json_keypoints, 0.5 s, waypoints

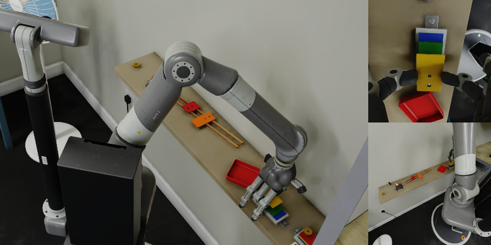R 154 -489 932, -2 2 -100, -72 70 3, 37, tips 0 -31 158, 30 94 176, 0 29 160, -30 95 176. Base. Camera -862 -267 2268, 69 6 -72, 17 -98 8
{"arm": {"points": [156.2, -491.4, 1051.8, 174.4, -508.8, 931.1, 133.9, -469.4, 932.6], "thumb": [0.0, -31.0, 158.2], "index": [30.3, 94.5, 176.2], "middle": [0.0, 28.8, 160.3], "ring": [-30.3, 94.8, 175.9]}, "base": [0.0, 0.0, 0.000]}

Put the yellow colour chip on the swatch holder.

{"arm": {"points": [156.1, -491.1, 1047.6, 169.2, -503.7, 927.2, 139.1, -474.4, 928.2], "thumb": [0.0, -23.6, 154.8], "index": [30.3, 95.3, 176.0], "middle": [0.0, 16.4, 155.5], "ring": [-30.3, 95.2, 175.8]}, "base": [0.1, 0.0, -0.001]}
